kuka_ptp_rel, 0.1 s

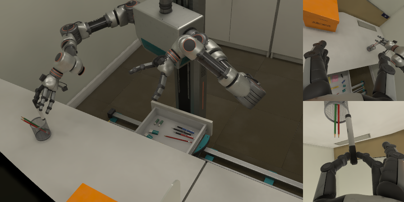R joints 84 23 -85 92 33 -75 -10, 797 -102 506, 81 -1 -59, 5 100 6, 10, tips 0 -15 144, 23 77 145, 0 13 146, -23 88 141. L joints 58 77 -12 133 -100 82 -24, 471 320 658, 84 -20 -51, 4 -90 43, 126, tips 0 76 145, 23 -74 147, 0 -74 147, -23 -74 147. Torso joints 591. Base. Camera 1110 1224 1563, -44 -60 -67, -75 65 -8

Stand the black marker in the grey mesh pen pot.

R: PTP_REL {A1 -0.33, A2 -0.11, A3 -1.41, A4 -1.66, A5 -0.48, A6 2.12, A7 0.61}
R: GRIP(0.0)
R: SET_thumb({thumb_x 0.0, thumb_y 2.3, thumb_z -1.0})
R: SET_middle({middle_x 0.0, middle_y -3.0, middle_z -3.0})
L: PTP_REL {A1 -0.33, A2 0.21, A3 0.12, A4 0.07, A5 0.00, A6 -0.29, A7 0.01}
